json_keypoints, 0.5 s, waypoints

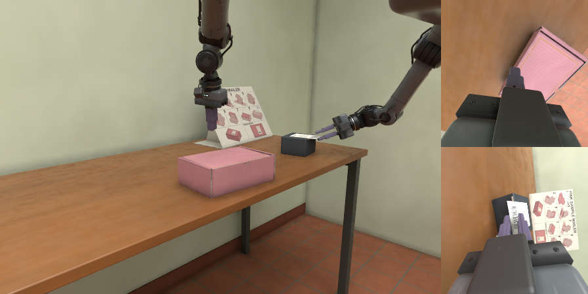R 555 -461 84, 66 65 -38, 41 10 90, 17. L 638 41 165, 13 -15 -98, -95 -30 -8, 0. Base. Camera -161 697 326, 74 -64 -22, -66 -76 0
{"right": {"points": [475.2, -539.2, 129.0, 546.9, -463.3, 67.1, 562.2, -459.5, 100.6]}, "left": {"points": [622.2, 58.5, 283.0, 628.8, 37.9, 164.6, 647.8, 43.9, 166.3]}, "base": [0.0, 0.0, 0.000]}

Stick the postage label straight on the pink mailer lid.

{"right": {"points": [475.4, -538.8, 130.0, 550.9, -461.6, 76.6, 559.1, -459.6, 94.8]}, "left": {"points": [622.4, 58.9, 283.1, 628.9, 38.2, 164.7, 647.9, 44.3, 166.3]}, "base": [0.0, -0.1, 0.000]}
